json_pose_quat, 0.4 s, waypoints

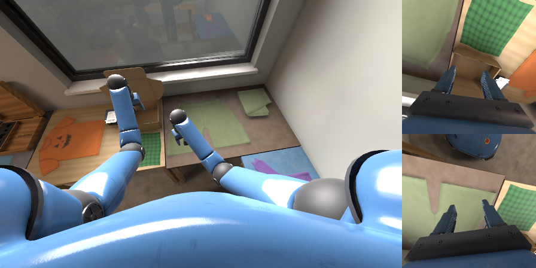R 467 84 213, 0 0 -100, -49 87 0, 60. L 628 355 304, 14 5 -99, -29 96 1, 60. Base. Camera 97 -2 925, 50 -2 -87, -4 -100 0
{"right": {"position": [0.467, 0.084, 0.213], "rotation": [0.002, 0.251, -0.968, 0.002], "gripper": 0.060}, "left": {"position": [0.628, 0.355, 0.304], "rotation": [0.074, -0.145, 0.987, 0.015], "gripper": 0.060}, "base": [0.000, 0.000, 0.000]}

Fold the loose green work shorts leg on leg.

{"right": {"position": [0.484, 0.189, 0.221], "rotation": [0.001, 0.069, -0.998, 0.000]}, "left": {"position": [0.640, 0.407, 0.326], "rotation": [0.104, -0.198, 0.975, 0.020]}}
